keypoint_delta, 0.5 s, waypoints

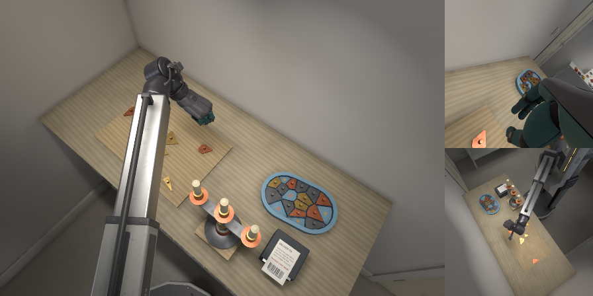R -67 749 538, 0 100 0, 95 0 -32, 21, tips 15 30 122, 23 65 123, 6 65 123, -9 31 78, -18 32 70. Base. Camera 971, 1 87 49, 100 -1 0

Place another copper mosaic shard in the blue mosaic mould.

R498689494496500504503501495t500500500i500500500m500500500r500500500l500500500 B500500500
